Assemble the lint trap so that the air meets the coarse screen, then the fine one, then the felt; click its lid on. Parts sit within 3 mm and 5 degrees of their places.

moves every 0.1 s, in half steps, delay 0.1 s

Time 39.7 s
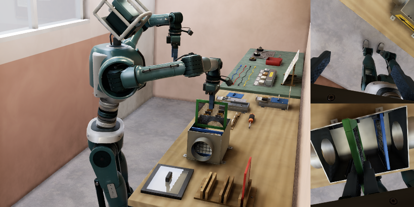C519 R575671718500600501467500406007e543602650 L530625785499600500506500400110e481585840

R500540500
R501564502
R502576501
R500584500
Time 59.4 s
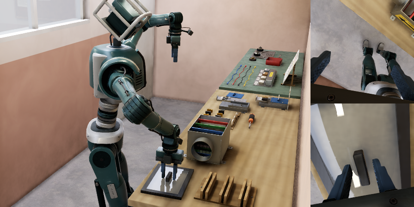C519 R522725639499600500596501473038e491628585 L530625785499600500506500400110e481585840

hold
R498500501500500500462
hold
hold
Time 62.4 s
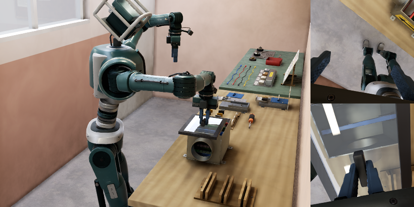C519 R565680693498600500595501468015e537615624 L530625785499600500506501400110e481585840

R542500603e542500601
R539504597e533502599
R536510588e522504589
R524518560e513514563
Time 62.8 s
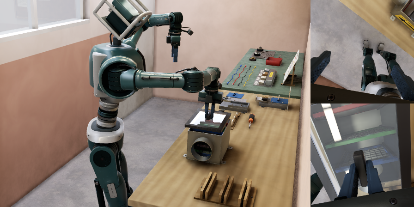C519 R572681712498600500595502467015e543615640 L530625785500600500506501400110e481585840

R514520529e504512532
R506514509e503508512
hold
hold
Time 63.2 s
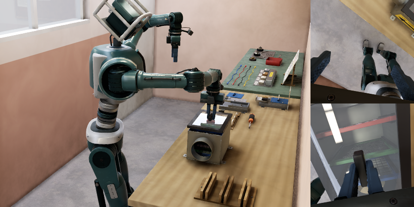C519 R575684718499600500595501468015e545617650 L530625785500600500506500400110e481584840

hold
hold
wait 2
R500500500
R498506501
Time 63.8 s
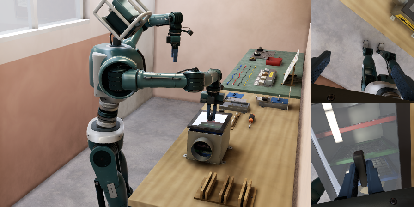C519 R575685718499600500595501468015e545618650 L530625785499600500506500400110e481585840

R498510499
R498510499
R499510498
R500510500
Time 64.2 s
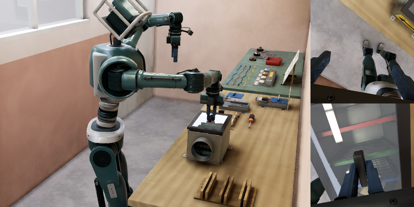C519 R574687718499600500595501468015e545619649 L530625785499600500506500400110e481585840

R500510500
R500508500
R500508500
R500510500
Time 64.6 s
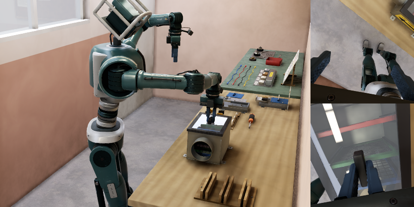C519 R574689718499600500595501468015e545620650 L530625785499600500506500400110e481585840

R500510500
R500508500
R500512500
R500516500
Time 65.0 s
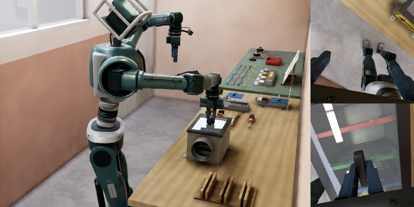C519 R575690718499600500595501468015e545621650 L529625785500600500506500400110e481585840

R500520500
R500524500
R500528500
R500532500
R500536500
